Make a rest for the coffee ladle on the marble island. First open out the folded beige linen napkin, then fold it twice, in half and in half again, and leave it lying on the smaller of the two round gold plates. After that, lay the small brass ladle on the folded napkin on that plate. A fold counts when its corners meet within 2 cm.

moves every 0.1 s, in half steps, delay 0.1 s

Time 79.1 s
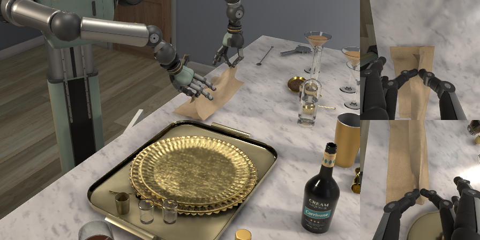C530 R514691630544585531585473455000t500492645i523577645m500508647r477578645e409613598 L556691705501600500586499450000t500506645i523423645m500488646r477422645e515579754

R462550517509500518500 L453550527500496500500
R470542514507500515500m500482491 L460544521500496500500
R476536511506498511500 L468538518
R482528509503500508500 L474532513500498500500
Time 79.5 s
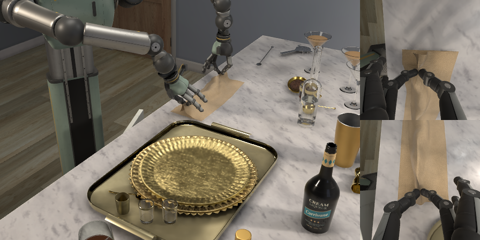C530 R507702633533587536588486454000t500492645i523577645m500508647r477578645e410618600 L547702710500600500588500452000t500506645i523423645m500488646r477422645e514580755

R487514506501500504500 L485518507
hold
hold
R497498500
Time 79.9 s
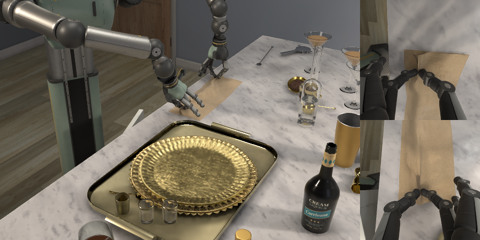C530 R505705634530588537588489454000t500492645i523577645m500508647r477578645e411619600 L545706711500600500588500453000t500506645i523423645m500488646r477422645e514581755

hold
hold
L498498501
hold
L498498501
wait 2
R496500501501500502500
R496504501505500506500t500507496i500504499m500486493r500503499 L497500500t500484490i500497499m500527485r500497499
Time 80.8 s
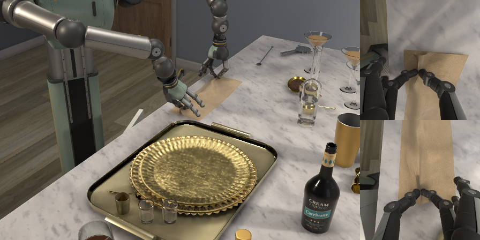C530 R505705634530588537588489454000t500492645i523577645m500508647r477578645e411619600 L545706711500600500588500453000t500506645i523423645m500488646r477422645e514581755

R498506501509500511500t500494499i500514493m500501497r500512494 L497504500t500501497i500487493m500509495r500488494
R498506501506500508500t500481500i500517490m500516499r500518489 L498506501t500519500i500482490m500489500r500482489
R497504502t500479501i500519487m500521500 L497506502t500523501i500480487m500482501r500486491
R494502502t500482500m500519501r500513491 Lt500523501i500486489m500480502r500487491
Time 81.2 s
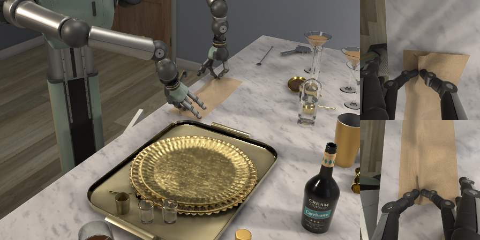C530 R505707634525588541588497454014t500483645i523591638m500515646r477591638e414620604 L545707711500600500588500453010t500514644i523408638m500486645r477409638e515582755

Rt500490500i500508493m500510500r500508494 L491500502t500513500m500489501r500492494
R491498502i500504497r500506495 L492498503r500494495
R492498503m500501500 L492498503
R492498503r500504496 L492498503i500499500r500496496
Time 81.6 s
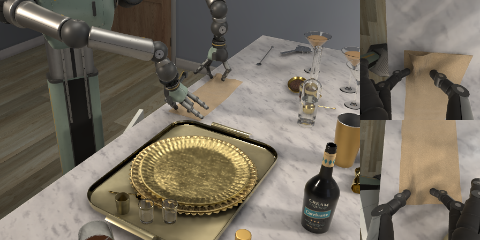C530 R504707634525588541588496453041t500470645i523602629m500529646r477599632e413620603 L544707711500600500588500453042t500531645i523398629m500471646r477400632e515581755

R491498505r500504496 L492498503i500500501r500496496
R491496505 L492496503i500500501
R491496505 L491496505r500497498
R491492505 L492492503t500499500
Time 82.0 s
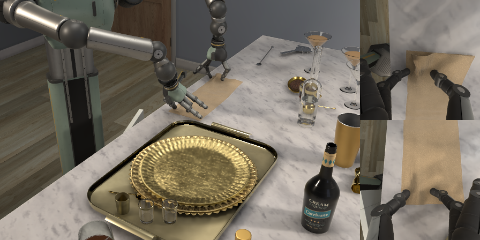C530 R503707635525588541588496454042t500470645i523603629m500529647r477599632e412620602 L543707712500600500588500453042t500531645i523398629m500471646r477400632e514581755

R492486503 L495486504i500499499
R496476501 L497476502i500498498
R499468498 L499468498
R502464496 L503462498
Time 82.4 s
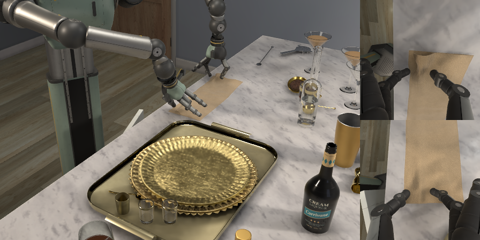C530 R503703635525588541588496454042t500469645i523603629m500529647r477599632e411618601 L543704712500600500588500453041t500530645i523399631m500471646r477398629e512578756

R503466498 L504464499
R502476499 L502478499
hold
hold
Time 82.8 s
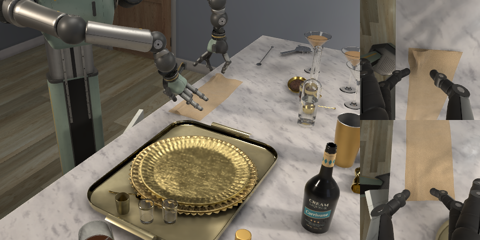C530 R504698634525588541588496453042t500469645i523603629m500529647r477599632e412615601 L544698712500600500588500453041t500530645i523399631m500471646r477398629e510575757

L498498501
R494496499 L497496500500502500500t500502500m500498500
R483488491497498500500e495482491 L493494495500508500500t500506500m500494500
R468476479493494501500 L491492489500514500500t500509500m500491500
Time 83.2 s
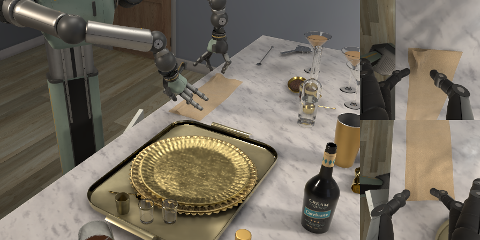C530 R503697634525588541589496454042t500469645i523603629m500529647r477599632e411614600 L544698712500600500588500452043t500531645i523399631m500470646r477398629e511575756

R450462466490490500500 L488488479499524498500
R435450457487488500500 L486486470499534498500
R426444451484486502500 L486484466500540500500
R422444449484486502500 L486482463500542500500
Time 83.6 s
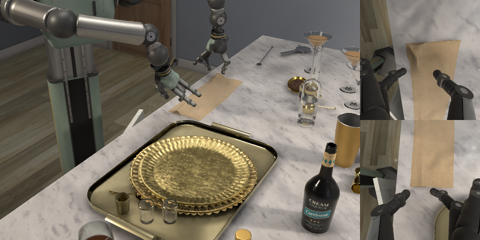C530 R492689626522591535592493461042t500469645i523603629m500529647r477599632e401604591 L542696706500600500576500435058t500538645i523399631m500463646r477398629e512575755

R417452453485486504500e444440465 L486482463500544500500
R411462455485488504500 L484482464500544500500
R405472460487490506500 L483484462500546500500
R401478461488492507500 L483486462499546498500
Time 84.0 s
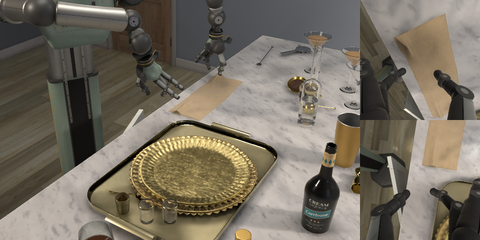C530 R474680615517595526595491470042t500469645i523603629m500529647r477599632e387593582 L539693698500600500550500414059t500539645i523399631m500462646r477398629e514576752

R399482462488492507500 L485488461499544498500
R400482464488492507500e434466478 L485488461500544500500
R400484464489494509500e435464482 L485492461500544500500e522526485
R400484464489494509500e435472485 L484494464500544500500
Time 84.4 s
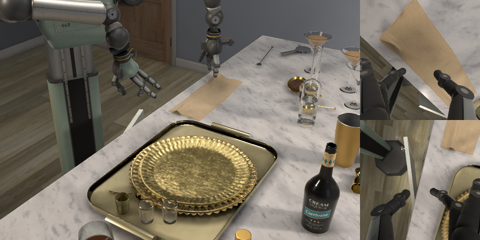C530 R452676607511598518597493476042t500469645i523603629m500529647r477599632e372586577 L536690689500600500518500402059t500539645i523399631m500462646r477398629e517579749

R399484462488492507500e429474487 L484496464500544500500
R399482462488492507500e430472492 L485496461499544498500
R397484464488494507500e428474496 L485496461499546498500
R402484466488494507500e429474500 L484498464500544500500
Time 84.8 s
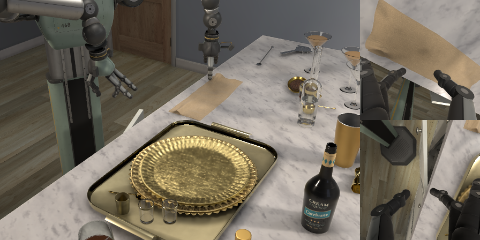C530 R431673599506599509598496482042t500469645i523603629m500529647r477599632e355580574 L533690681500600500484500401059t500539645i523399631m500462646r477398629e522584745

R404484466491494507500e432460510 L487498467500540500500
R411484468491494507500e437460514 L488498471500534500500
R430488476492496506500e452478510 L490498480500524500500
R451492483494496505500 L492498486499518498500
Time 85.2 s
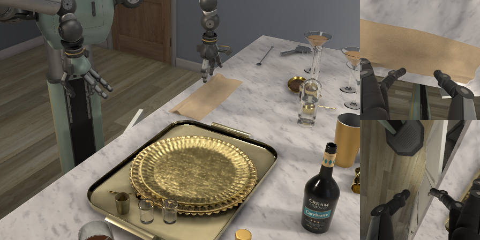C530 R411670591501600502599499486042t500469645i523603629m500529647r477599632e340574576 L531690673500600500457500410059t500539645i523399631m500462646r477398629e525589740

R475496491 L495498494
L497498500500502500500
hold
hold
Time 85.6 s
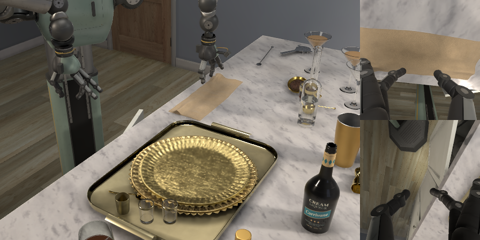C530 R407669589500600500599500487042t500469645i523603629m500529647r477599632e338573577 L531690672500600500451500413059t500539645i523399631m500462646r477398629e525589740

L497502502
L501518502
L506536501500502500500
L510550500502502499500
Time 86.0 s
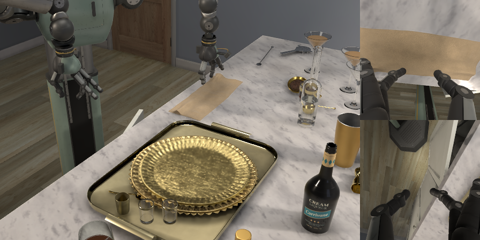C530 R407669590500600500599500487042t500469645i523603629m500529647r477599632e338573577 L531693672500600500451500413059t500539645i523399631m500462646r477398629e527591738

L513556500
L510554500502502499500
L506548501
L501536502
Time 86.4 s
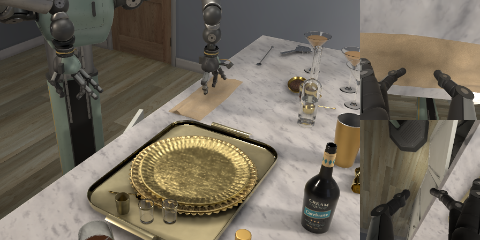C530 R407669590499600500599501487042t500469645i523603629m500529647r477599632e339573577 L534705671500600501450501414059t500539645i523399631m500462646r477398629e529595733

L498524501
L497514502
Lt500502501
R500500500 L498508504500500500500
